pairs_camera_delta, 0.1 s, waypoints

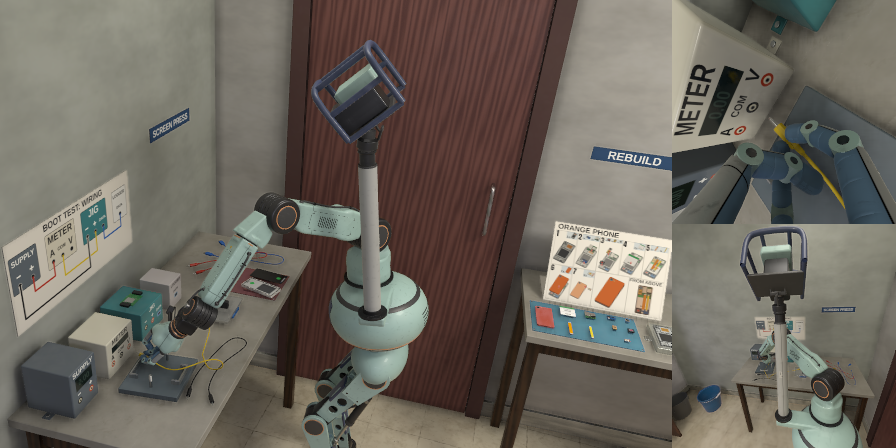R -553 377 1779, -73 54 43, 65 74 18, 15, tips 0 25 106, 10 4 143, -10 2 143. Base. Camera 2006, 8 -90 -43

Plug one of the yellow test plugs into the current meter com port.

position x=-5 y=+0 z=-1 rotation rx=-0.2 ry=-0.2 rz=-1.4 grip=-14 thumb thumb_x=+0 thumb_y=+0 thumb_z=+1 index index_x=-9 index_y=-1 index_z=-4 middle middle_x=+8 middle_y=-1 middle_z=-4 | base forward=+0 left=+0 turn_left=+0.0
